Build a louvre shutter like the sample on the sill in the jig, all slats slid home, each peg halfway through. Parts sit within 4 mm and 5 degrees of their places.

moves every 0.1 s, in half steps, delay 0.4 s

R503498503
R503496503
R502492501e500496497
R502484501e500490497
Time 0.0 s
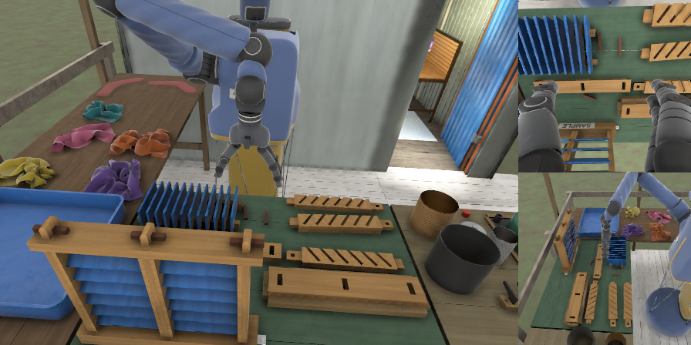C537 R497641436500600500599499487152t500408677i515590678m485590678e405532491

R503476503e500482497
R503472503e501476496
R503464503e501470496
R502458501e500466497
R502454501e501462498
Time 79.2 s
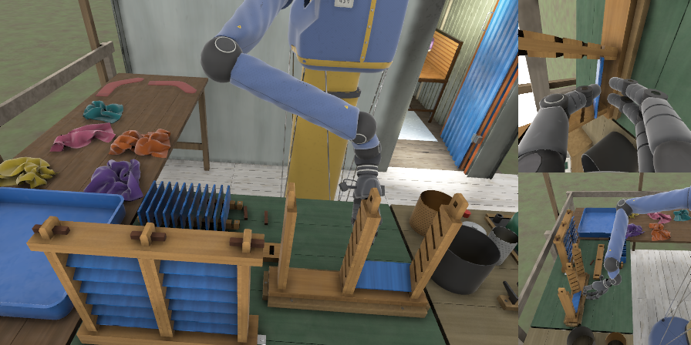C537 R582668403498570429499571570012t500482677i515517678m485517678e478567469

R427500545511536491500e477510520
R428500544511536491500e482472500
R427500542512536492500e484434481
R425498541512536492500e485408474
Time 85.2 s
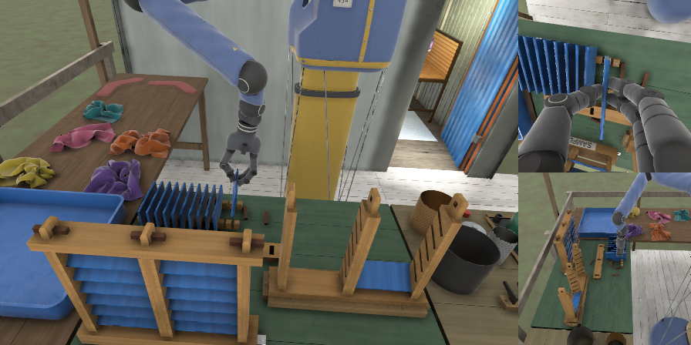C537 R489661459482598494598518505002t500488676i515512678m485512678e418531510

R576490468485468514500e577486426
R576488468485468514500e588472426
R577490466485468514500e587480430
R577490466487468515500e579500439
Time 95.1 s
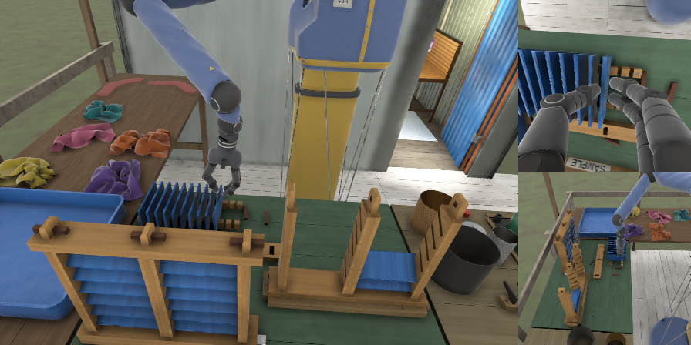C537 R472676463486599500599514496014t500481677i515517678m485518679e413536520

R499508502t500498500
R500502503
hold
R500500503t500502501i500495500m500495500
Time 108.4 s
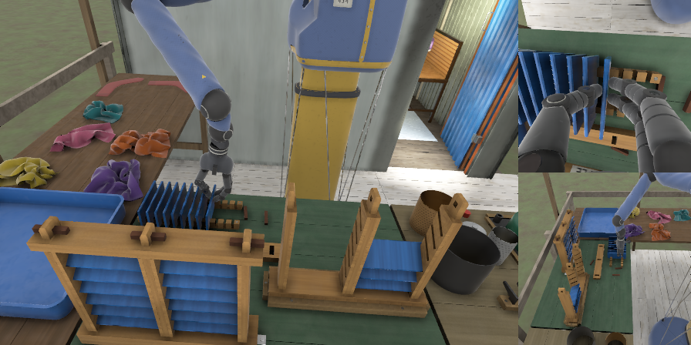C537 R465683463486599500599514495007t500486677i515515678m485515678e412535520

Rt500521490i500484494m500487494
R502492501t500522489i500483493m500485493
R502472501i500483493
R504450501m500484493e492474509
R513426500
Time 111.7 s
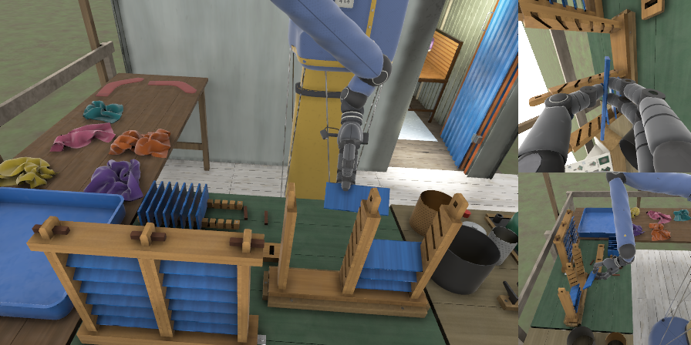C537 R567633419490565425522575562002t500489676i515513678m485513678e498505455

R522510466496490502500e457528507
R510510479e457524510
hold
hold
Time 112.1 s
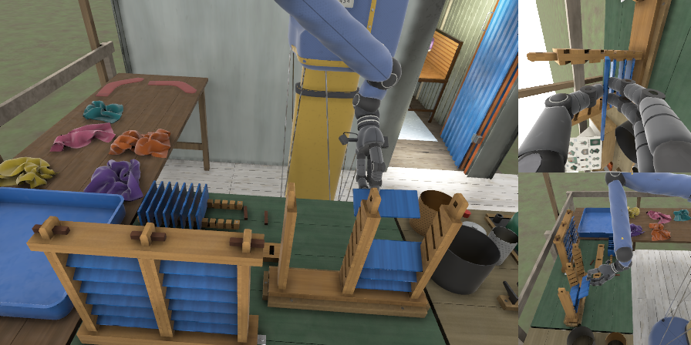C537 R582631410500558419504581558002t500489676i515513678m485513678e502507454

hold
hold
Rt500519491m500483492
hold
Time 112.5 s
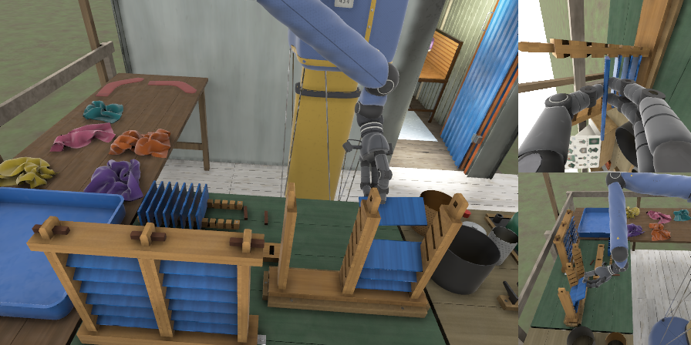C537 R583633405502557418502582557002t500489676i515513678m485513678e497512454

R500500506
hold
hold
hold
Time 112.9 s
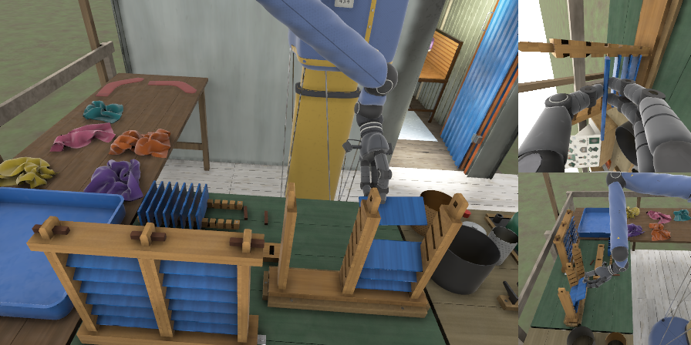C537 R583633406502557418502582557002t500489676i515513678m485513678e497512455

R505498494499502502500
R505502485497504500500
R503504484
R502504489
R498502493
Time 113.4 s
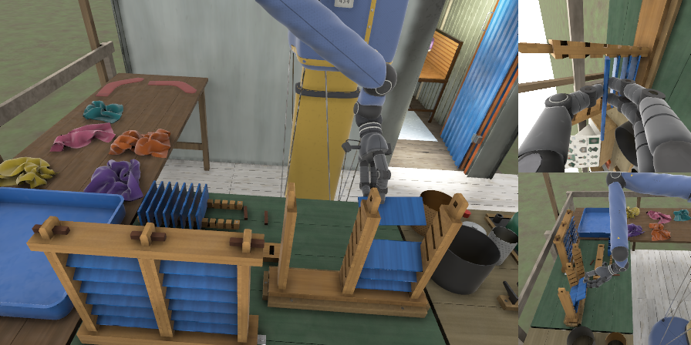C537 R583633406502557418502582557002t500489676i515513678m485513678e496512455

R498502496
R500502494
R502504491
R505508488499504502500
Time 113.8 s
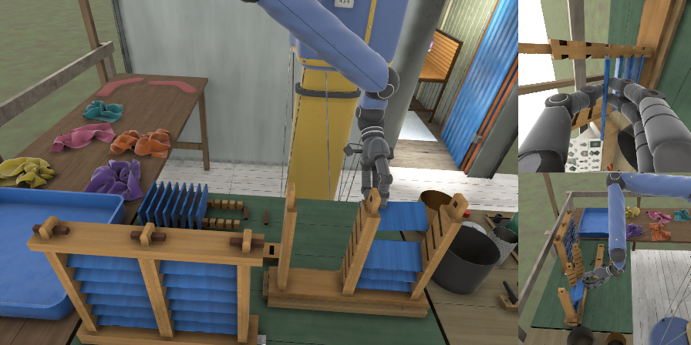C537 R583634402500556417503583556002t500489676i515513678m485513678e497513454

R507510485500506503500
R507514480502506504500
R505516473499504504500
R503520469
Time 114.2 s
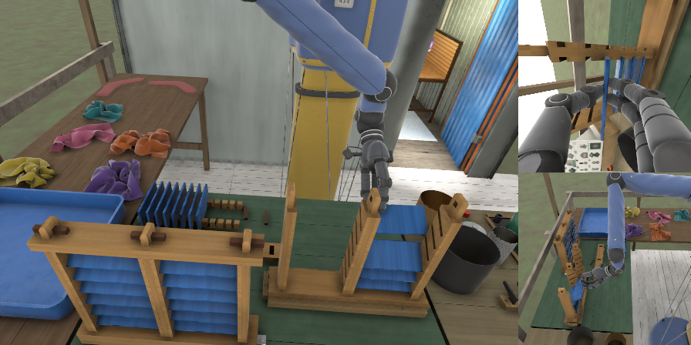C537 R583636400500556417503583556002t500489676i515513678m485513677e497513454

R502522467e499512502
R501516474e485520505
R499510483e482518506
R501504493
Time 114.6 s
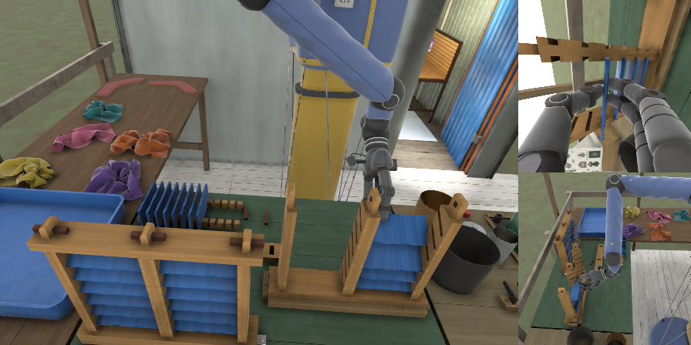C537 R583640395496556417503583556002t500489676i515513678m485513677e501518453

R503498500500500500500
hold
hold
Rt500514493i500487495m500487494
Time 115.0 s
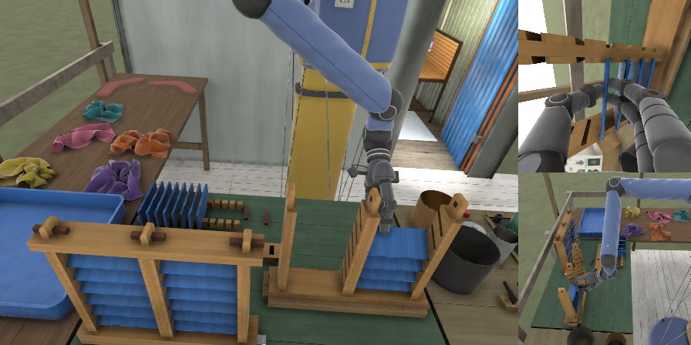C537 R583644389495556417503583556002t500489676i515513678m485513677e499522454

Rt500505498i500496498m500495498
Rt500499500i500501500m500501500
Rt500498500i500502500m500502500
Rt500497500i500503500m500503500
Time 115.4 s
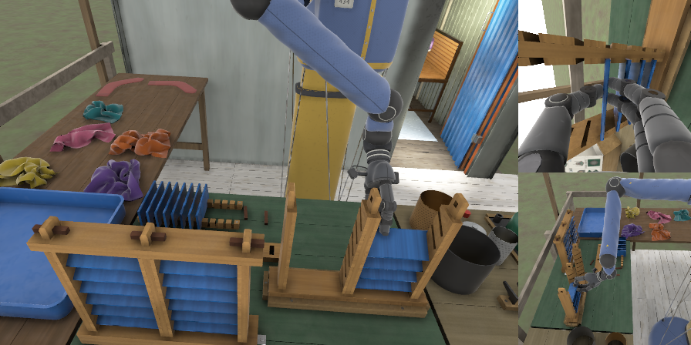C537 R583644388495556417503583556002t500489676i515513678m485513677e499522454

Rt500497500
Ri500502500m500502500
R503498503
R503496505
R505482525t500499500
R503470548500502500500t500498500
R491466566503506497500e477518509
R471472573505512494500t500498500e470526511
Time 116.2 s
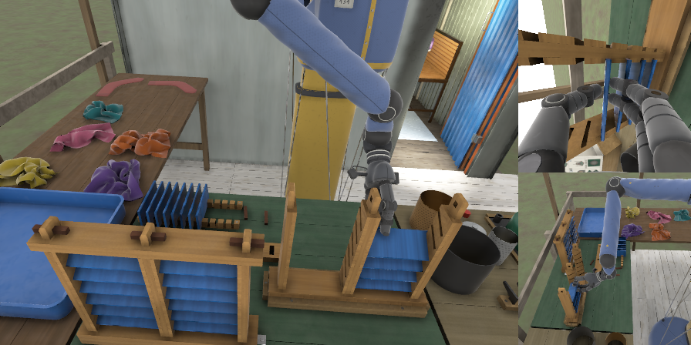C537 R583644388495556417503583556011t500484676i515517678m485517678e499522454

R445488566508522491500e474528512
R423510558509530489500e492496501
R414518550512532489500e510446495
R411518548513534488500e510426495
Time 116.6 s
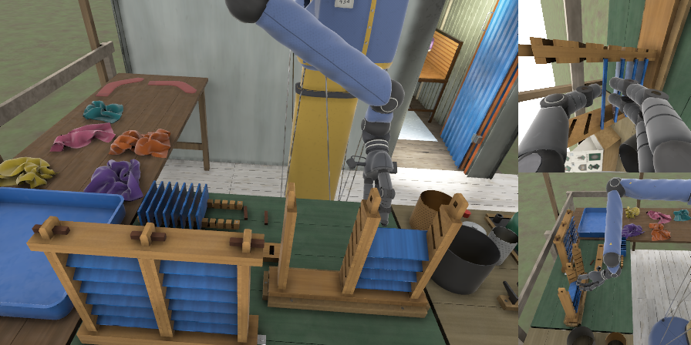C537 R582639397495557418505582557013t500482676i515517678m485517678e496524455

R410522549513534488500e482456506
R407520549515534486500e445484518
R405522552516534487500
R407520549515534486500
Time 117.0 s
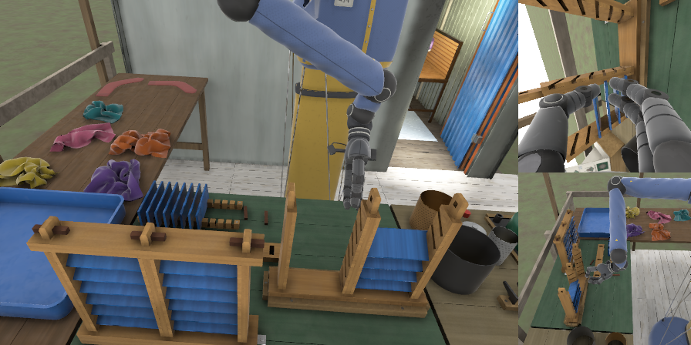C537 R566640409486564424523577560014t500481676i515517678m485517678e492522455

R408520548515534486500
R408522548515534486500e408508545
R410520549515532486500e403506551
R412520550515532486500e402506558
